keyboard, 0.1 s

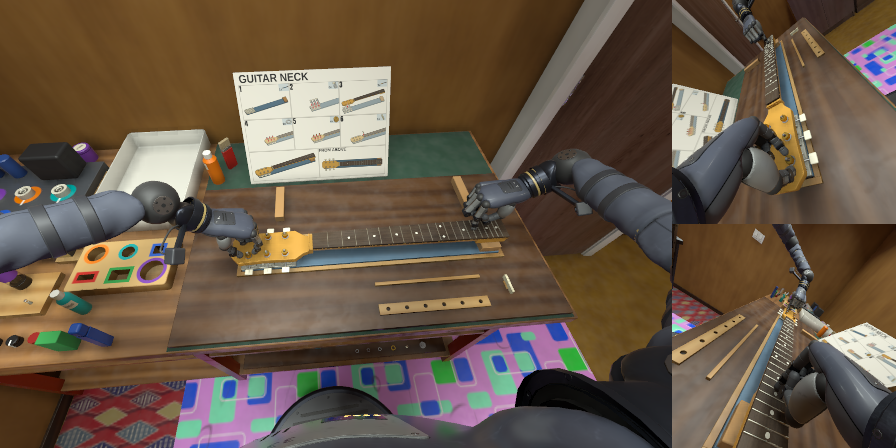R 326 561 404, -32 94 -12, -94 -33 -6, 0, tips 21 44 80, 19 40 121, 6 43 75, -10 40 66, -22 39 60. L -203 570 335, -1 100 0, -95 -1 -31, 8, tips 15 -30 124, 15 -63 125, 6 -43 69, -10 -41 61, -22 -40 56. Base. Head -9 54. Camera 1493, 0 81 59, 100 0 0

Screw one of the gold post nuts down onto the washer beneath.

L> s1 q7
